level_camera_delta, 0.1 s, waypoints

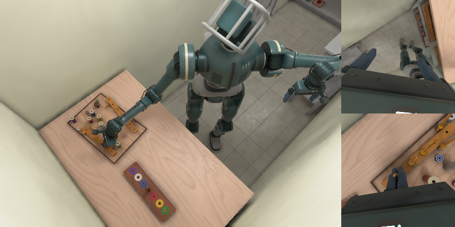R -401 1356 482, -46 87 -18, -36 0 93, 4. L 564 966 557, 0 100 0, -100 0 -3, 110. Base. Camera 1421, -1 89 45, 100 1 0

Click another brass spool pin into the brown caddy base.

R513465487499500501496 L500500500500500500500 B500500500
